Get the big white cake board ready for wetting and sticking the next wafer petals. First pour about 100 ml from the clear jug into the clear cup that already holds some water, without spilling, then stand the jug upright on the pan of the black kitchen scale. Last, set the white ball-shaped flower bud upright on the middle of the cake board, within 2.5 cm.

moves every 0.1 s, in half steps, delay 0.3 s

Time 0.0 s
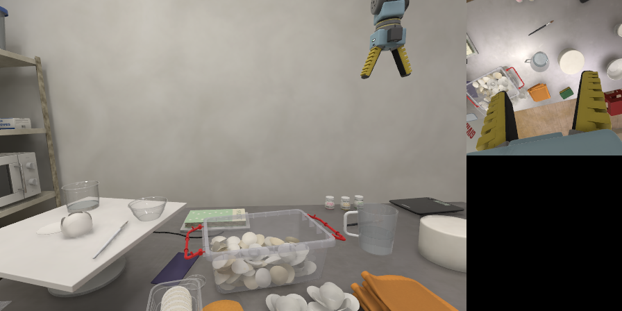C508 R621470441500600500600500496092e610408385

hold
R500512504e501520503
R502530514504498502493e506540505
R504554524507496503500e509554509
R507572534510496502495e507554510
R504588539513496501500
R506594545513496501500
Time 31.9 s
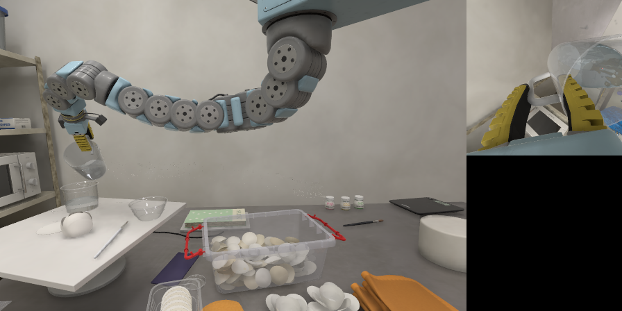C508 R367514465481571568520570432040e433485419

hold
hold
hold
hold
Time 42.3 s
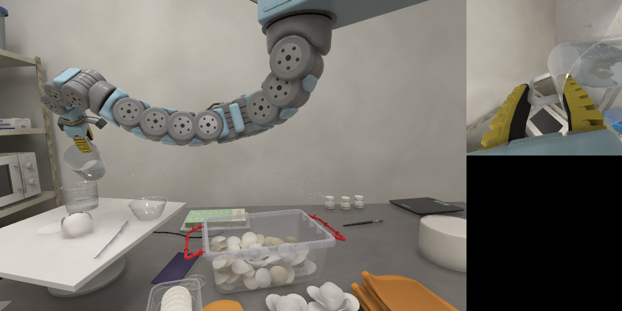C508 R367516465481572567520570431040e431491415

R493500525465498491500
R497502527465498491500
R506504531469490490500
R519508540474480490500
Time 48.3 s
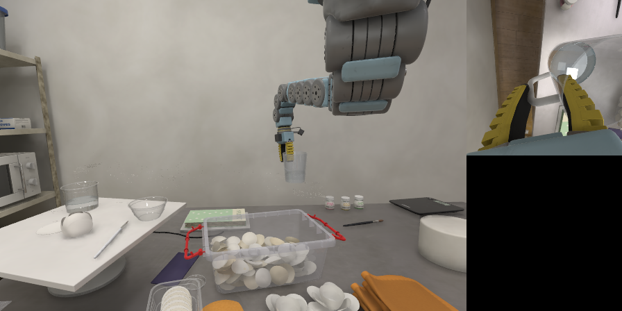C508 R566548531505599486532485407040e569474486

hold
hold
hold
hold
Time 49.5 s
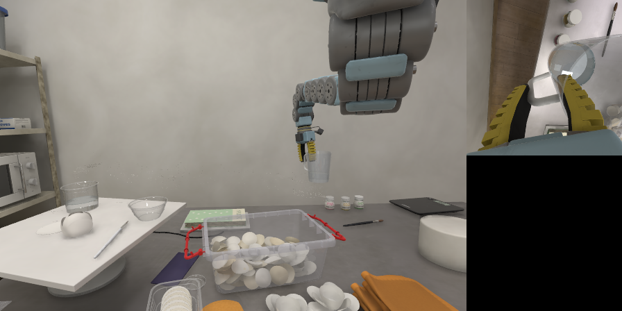C508 R594548528508599486551484415040e587473481

R605496491498462499500
R604496488499462497500
R603496485499462497500
R599496486500462500500
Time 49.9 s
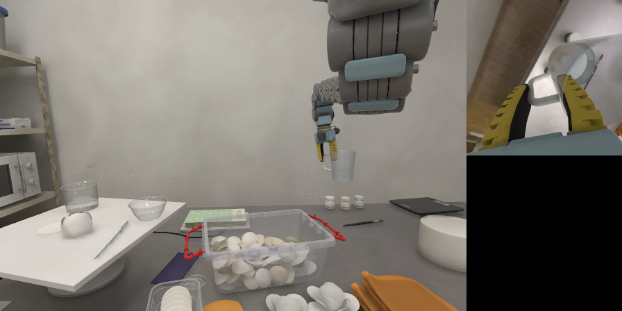C508 R615548527510599489570485431040e598473480

R599496481500464500500
R598498477499464497500
R600498473499464497500
R600498469498464499500
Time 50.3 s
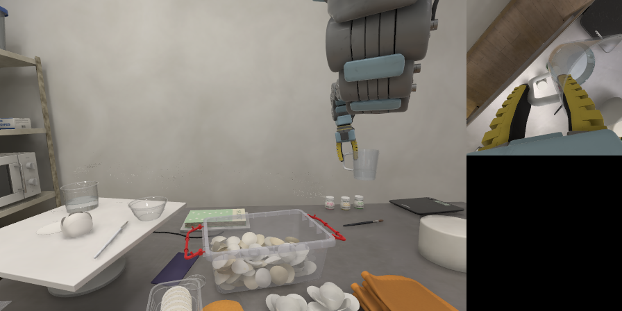C508 R640548523513599493589485457040e614472474

R601502462498464499500
R598508459501466498500e566494457
R594518453501468498500
R588532448498470499500
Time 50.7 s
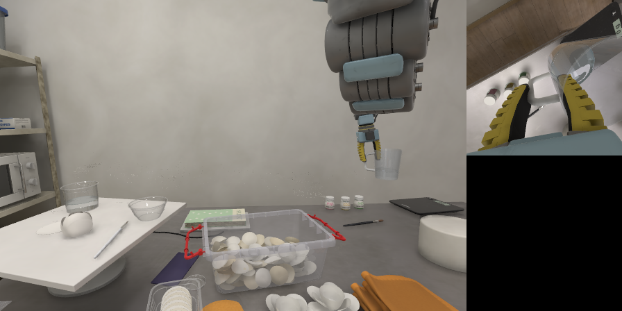C508 R660549517515599496597485480040e625473470

R577550447498470499500
R563564448499472497500
R542570460501480498500
R522568475501488498500
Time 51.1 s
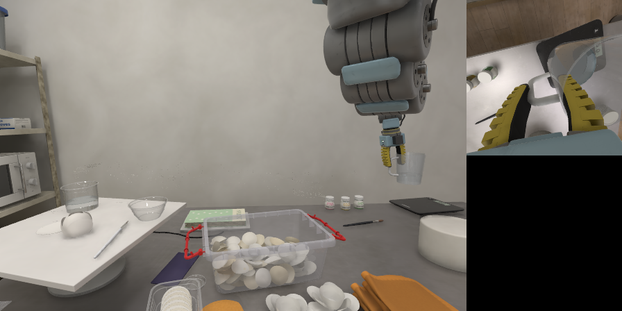C508 R680554507515599500599485505040e639475461

R509564489
R499554497499498497500
R495538502
R498520504501500498500e496526498
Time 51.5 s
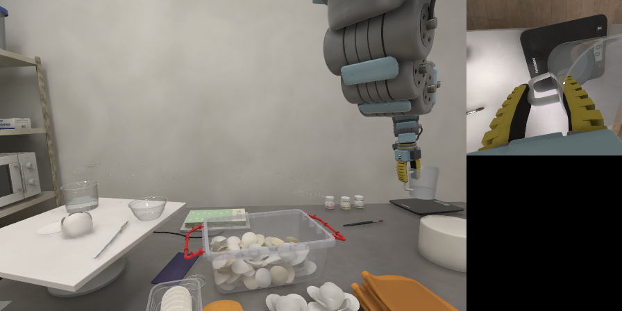C508 R689571499515599502597485518040e648487454

R502510501e499516497
Re500502500
hold
hold
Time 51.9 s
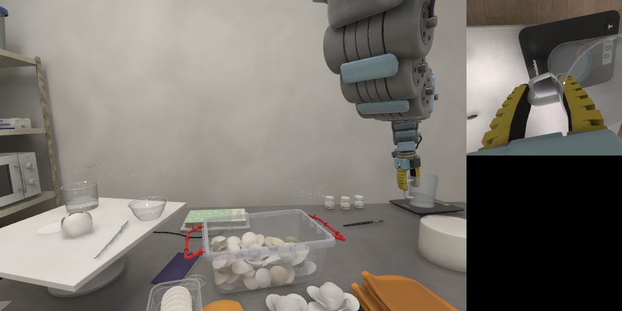C508 R688577498515599502597485519041e647493454

hold
R499502502503500499539
hold
hold
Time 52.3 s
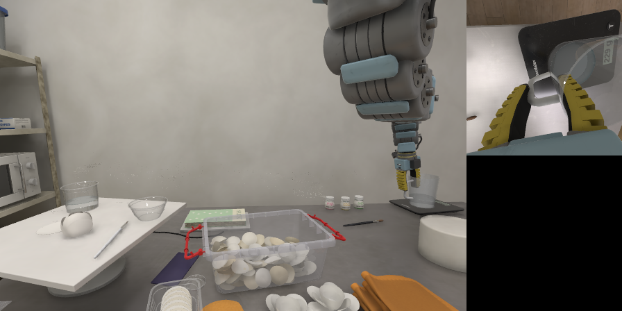C508 R689577499516599502597484519040e647494454

hold
R501500498
hold
R500496500
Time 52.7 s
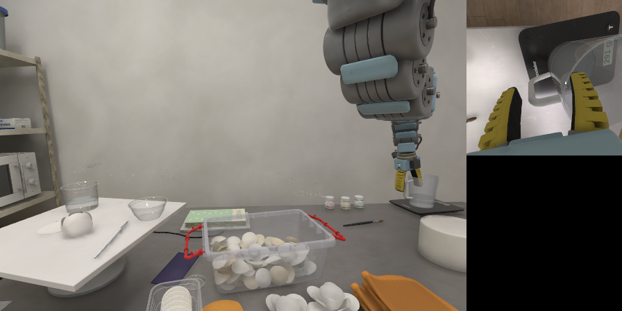C508 R688577499516599503597484518077e647492453

R500482500
R500462500
R502440501
R502428501e503446493
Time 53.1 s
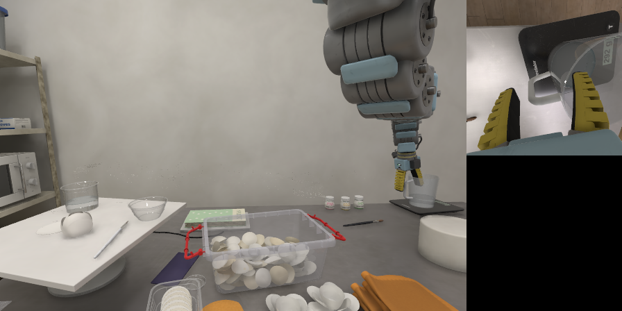C508 R688577499516599503597484518077e647492453

R499432502
R500444500499500502500
R499468502
R498492499
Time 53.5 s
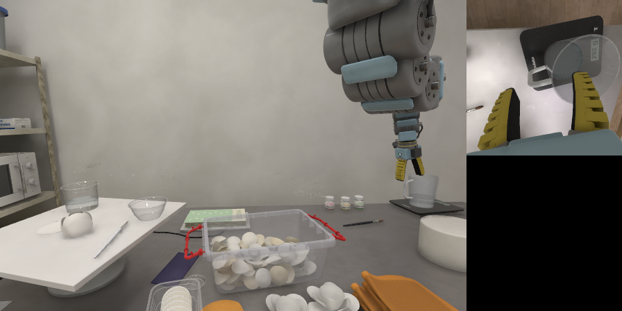C508 R689562499516599503597483518077e648477452

hold
hold
hold
hold
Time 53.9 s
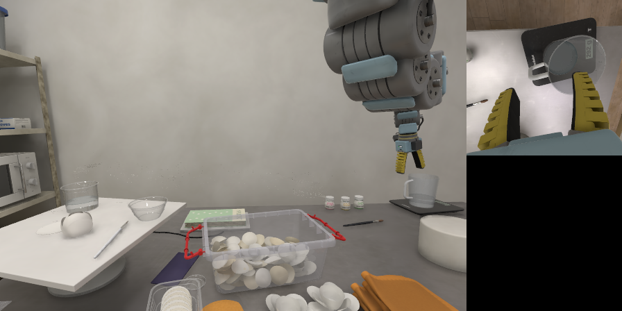C508 R688558499516599503597484518077e648474452

R481502507497500501500
R459506512495500502507
R434510520494500504500
R417512524492500507511
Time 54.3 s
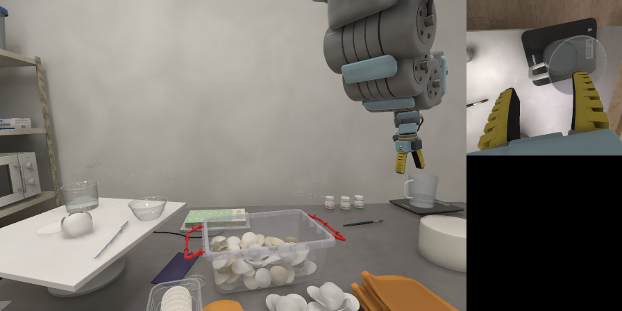C508 R688558499515599503597484518077e648474452

R403512529490500508500
R400512527490500507503
R396512525490498507500
R395510523489498506500
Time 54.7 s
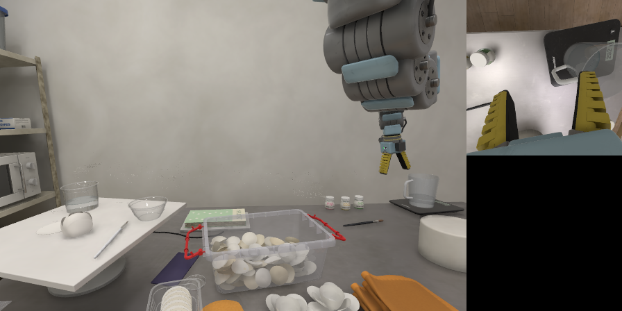C508 R670561504511599496598490519088e638474460

R394508520490500507500
R395506518492500507500
R396504516491500505500
R394504516492498503500
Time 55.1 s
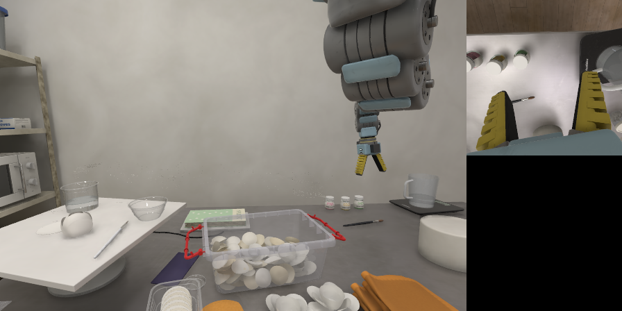C508 R649563509508599490598494521091e628475466

R394502511493498506500
R395502509493498506500
R397500510
R402500508497500503500
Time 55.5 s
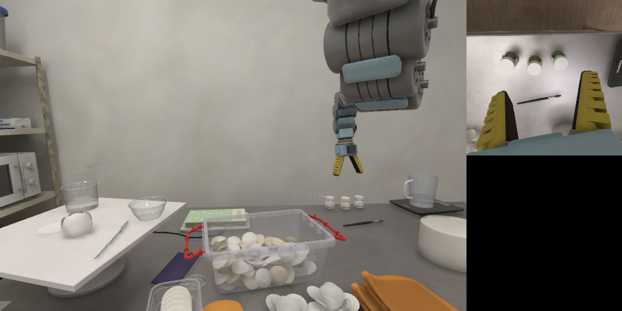C508 R626564512505599485598499522091e614474471

R403500504497500503500
R395500505497498503500
R395500505497498503500
R398500502
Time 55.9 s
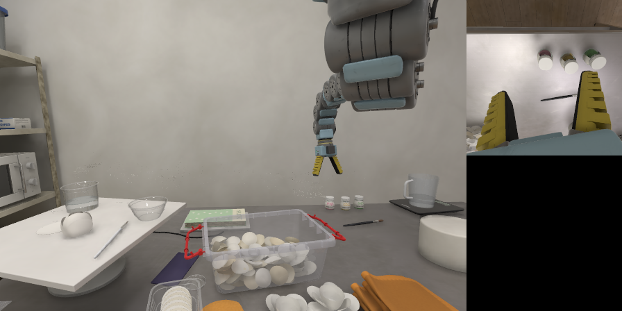C508 R601564514503598481597502523091e596473476

R397500499499498502500
R395500498499498502500
R394500496499498502500
R393500493499498502500
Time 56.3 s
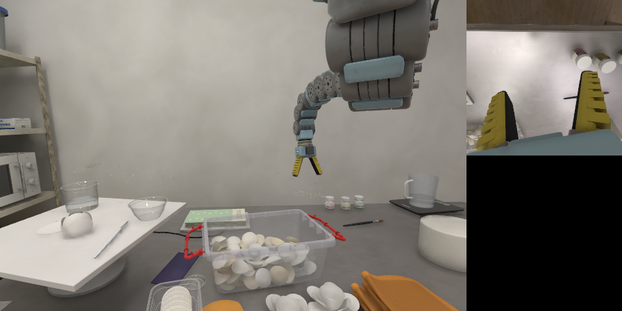C508 R580564514502598479597503524091e585473477

R394500491501498503500
R395498490501498503500
R397496486
R393496484501498503500
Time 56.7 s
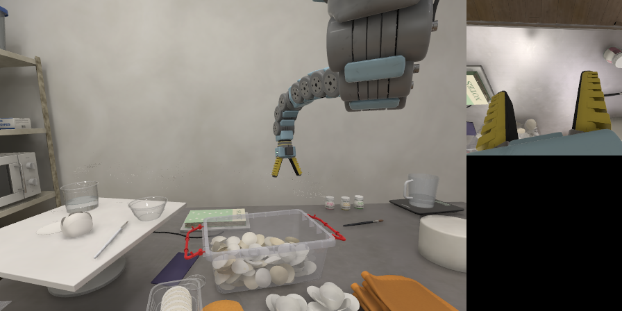C508 R554564513502598480597504526091e567474477

R394496482
R396494481502498501500
R397490480504498502500
R399488476
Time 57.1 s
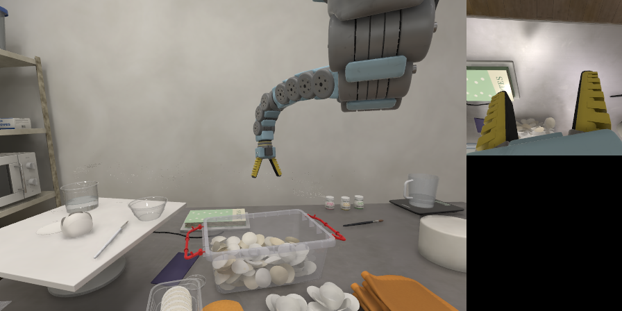C508 R533563510501598480596504527091e555474476

R398488473503498503500
R397488471
R400486468504498502500
R402484464504498502500
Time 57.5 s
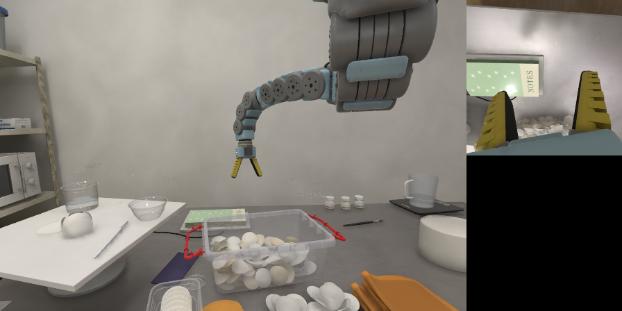C508 R508560504500598483596505528091e537474472

R404484461504498502500
R404484461503498503500
R405482457503498503500
R407480453504498502500
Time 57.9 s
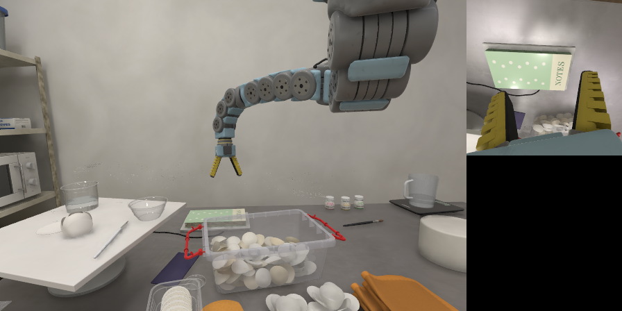C508 R488557497500599485595505530091e526473468

R406478451505498502500
R409478448505498504500
R414480443503498503500
R415480441503498503500
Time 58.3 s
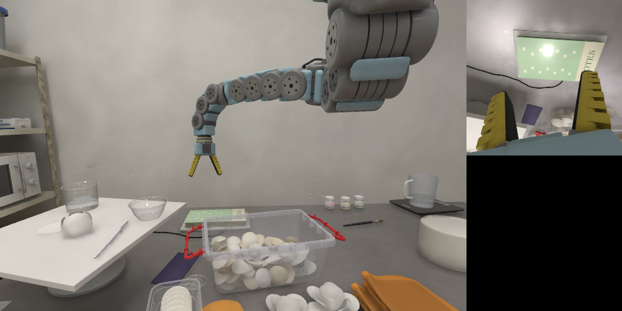C508 R467553487499599488595505532091e512472461

R416480438504498502500
R421480433504498502500
R422482429503498503500
R428484427503498503500
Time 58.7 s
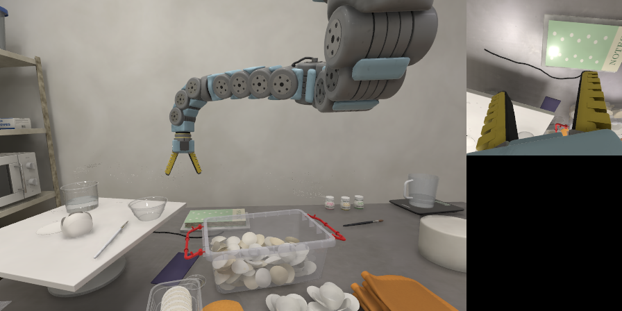C508 R448548475496600491594506533091e499469453

R430488422
R433492417502498501500
R436494414
R441494412502498501500
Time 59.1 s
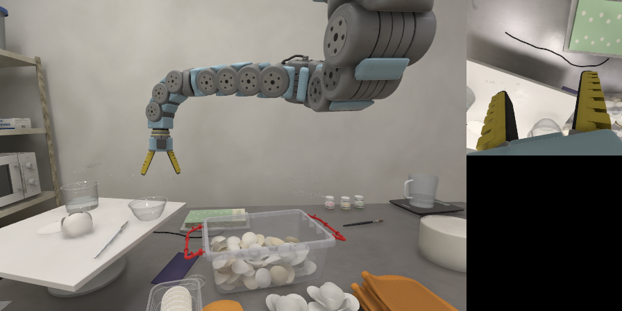C508 R429544457495600493594507535091e484467440

R445494409
R450496407503498499500
R453496406
R456496403501498498500
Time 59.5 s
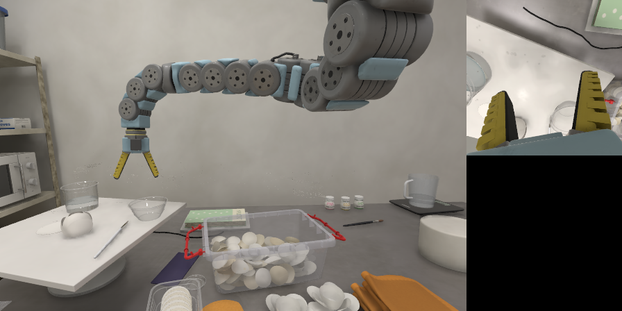C508 R418543440495600495593507536091e476466430

R463496402502498496500
R469498400503498497500
R474500402503498497500
R479502407503498497500
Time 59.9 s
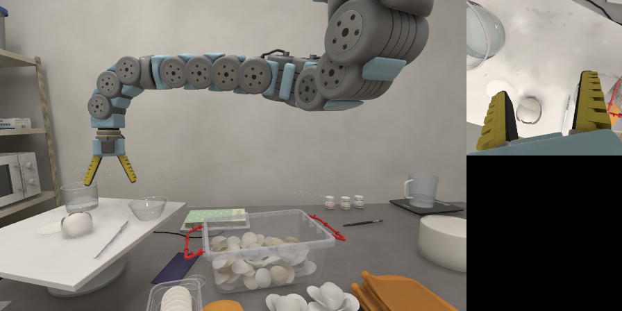C508 R407542415497600496593504537091e464465412

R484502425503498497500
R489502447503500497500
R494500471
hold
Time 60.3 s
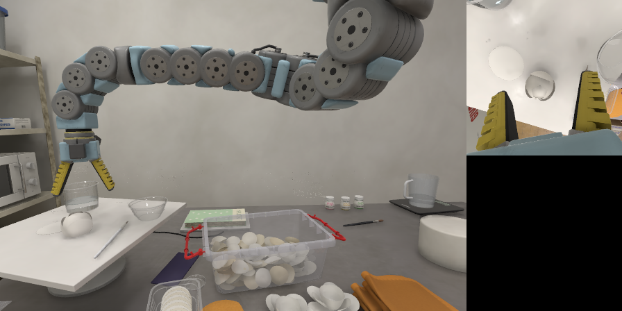C508 R402542395499600499592501539091e458464397

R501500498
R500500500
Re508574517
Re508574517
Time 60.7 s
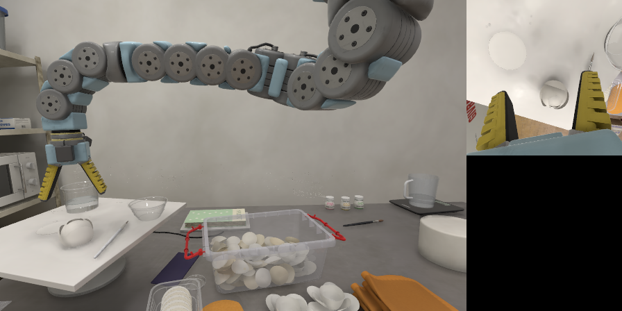C508 R401542392500600500592500538091e457464394

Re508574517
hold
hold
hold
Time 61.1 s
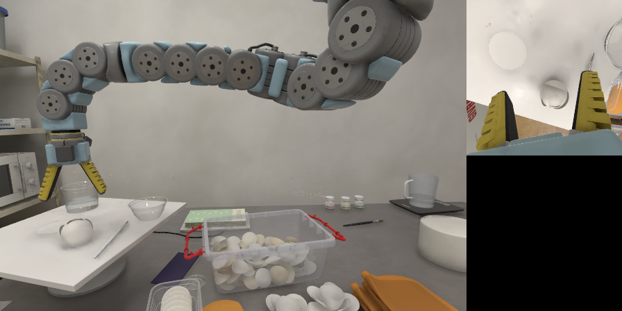C508 R401542392500600500592500539091e457464394

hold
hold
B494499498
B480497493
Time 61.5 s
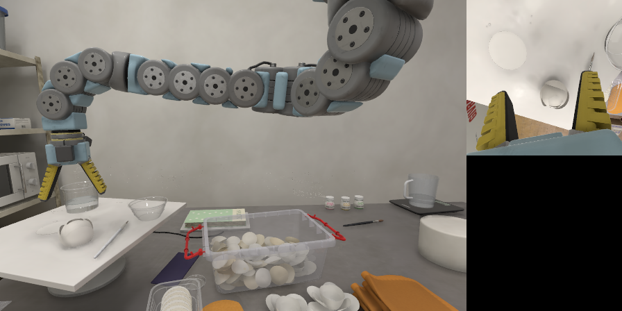C508 R401543392500600500592500538091e458473396

B465496488
B457495485
B459494486
B470495490
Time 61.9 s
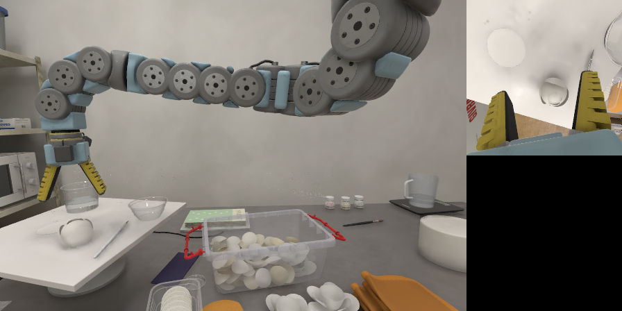C508 R402543387500600500593500537091e459473390

B487498495
hold
hold
hold
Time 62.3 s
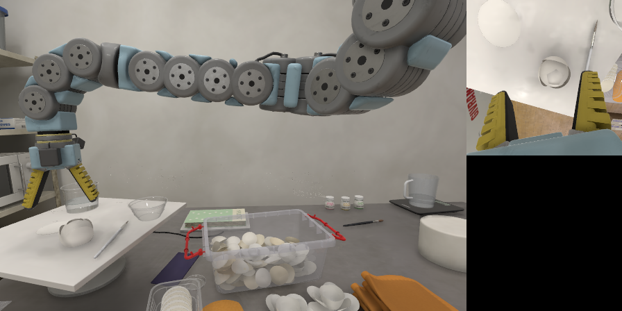C508 R404543378500600500594500534091e461473381

hold
hold
R503504499500494500500
R507508499500486500500
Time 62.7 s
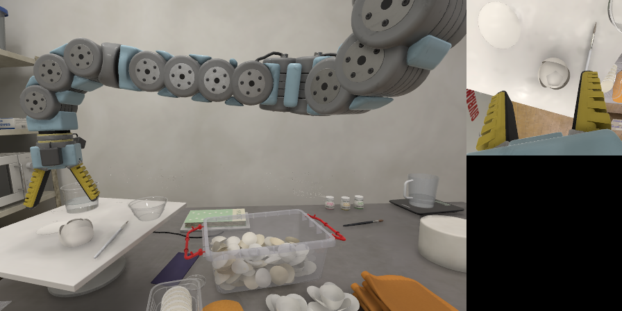C508 R404543379500600500594500534091e461473381

R512514499500478500500
R515518500500472500500
R516520499500470500500
R516522499500470500500
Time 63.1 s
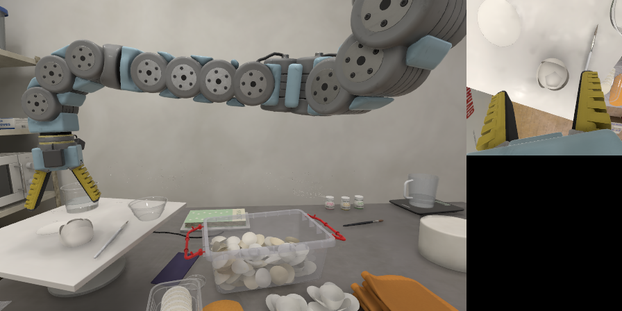C508 R405544379500600500591500540091e461473381

R512532499500476500500
R509544500500484500500
R505548498
R503546499500498500492
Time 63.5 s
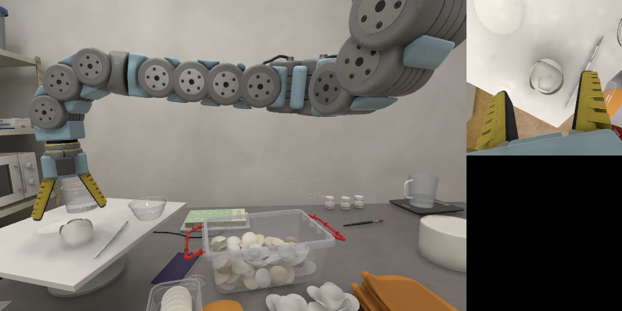C508 R408550379500600500579500561091e465477381

R498536499
R498526499
R500514500
hold
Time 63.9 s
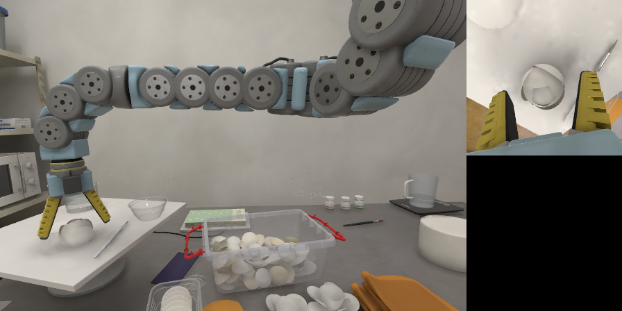C508 R409559378501600500577499564086e465481381

R500500500500500500474
hold
hold
hold
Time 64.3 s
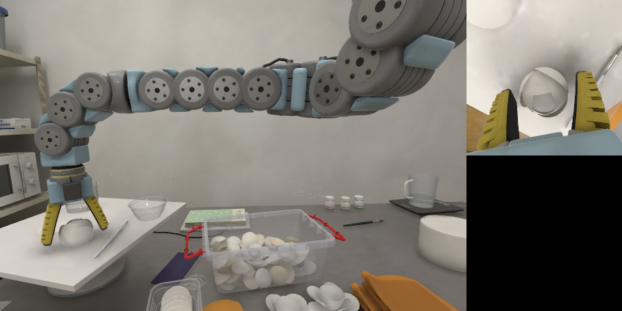C508 R409561378500600500577500564081e464482381

hold
hold
R499484502
R497470507
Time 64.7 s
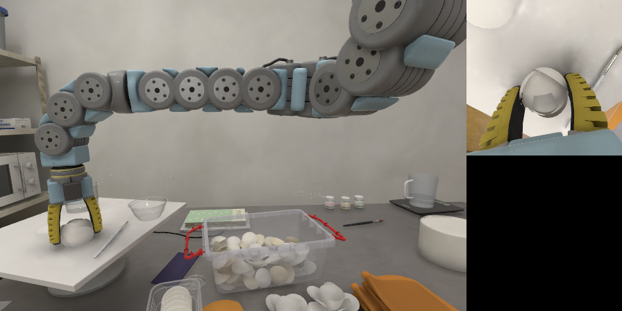C508 R409561378500600500577500564061e464482381

R486470531
R473480554
R466488566
R466496566
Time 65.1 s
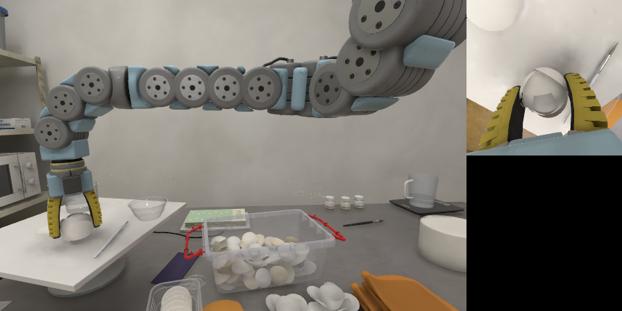C508 R408557380500600500577500564061e464481381

R470498557
R474498547
R479498541
R481500537
